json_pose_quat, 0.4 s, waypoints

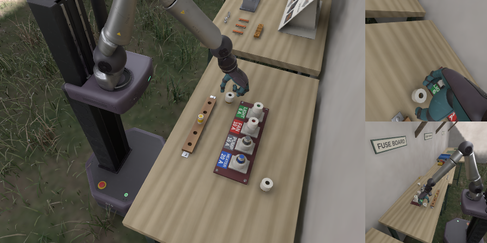R 484 167 61, -19 -9 -98, 91 35 -21, 52, tips 15 13 124, 24 80 125, 6 80 126, -10 41 66, -22 39 59. Base. Camera 583 -614 848, -22 57 -79, 93 37 0
{"arm": {"position": [0.484, 0.167, 0.061], "rotation": [0.056, -0.561, -0.821, 0.090], "gripper": 0.052, "thumb": [0.015, 0.013, 0.124], "index": [0.024, 0.080, 0.125], "middle": [0.006, 0.080, 0.126], "ring": [-0.010, 0.041, 0.066], "little": [-0.022, 0.039, 0.059]}, "base": [0.000, 0.000, 0.000]}

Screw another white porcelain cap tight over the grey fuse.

{"arm": {"position": [0.483, 0.167, 0.036], "rotation": [0.056, -0.561, -0.821, 0.091], "gripper": 0.035, "thumb": [0.015, 0.023, 0.123], "index": [0.024, 0.075, 0.125], "middle": [0.006, 0.075, 0.125], "ring": [-0.010, 0.041, 0.065], "little": [-0.021, 0.039, 0.059]}, "base": [0.000, 0.000, 0.001]}
